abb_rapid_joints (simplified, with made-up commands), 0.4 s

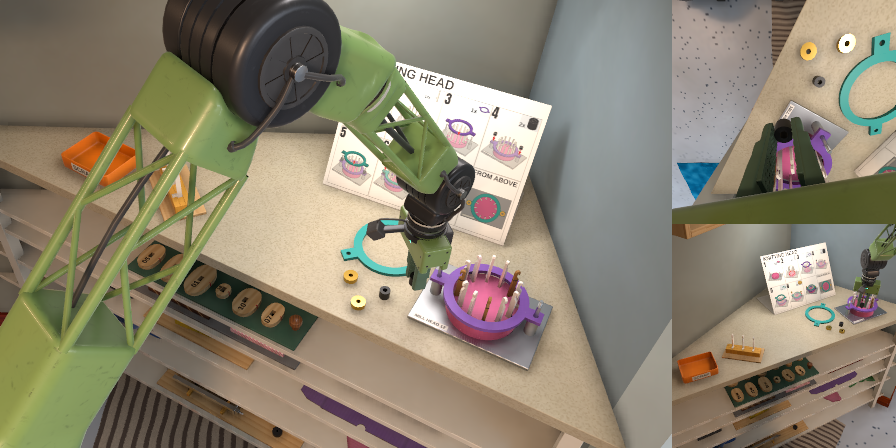R joints 7 38 103 0 38 26, 840 -95 121, 1 -1 -100, 54 84 0, 20. Torso joints 618. Camera 143 -464 1004, 56 45 -70, 66 -75 5
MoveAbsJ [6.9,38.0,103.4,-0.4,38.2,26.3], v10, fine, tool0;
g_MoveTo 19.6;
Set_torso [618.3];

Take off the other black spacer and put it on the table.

MoveAbsJ [4.9,42.5,109.1,-0.1,28.3,28.1], v300, fine, tool0;
g_MoveTo 8.7;
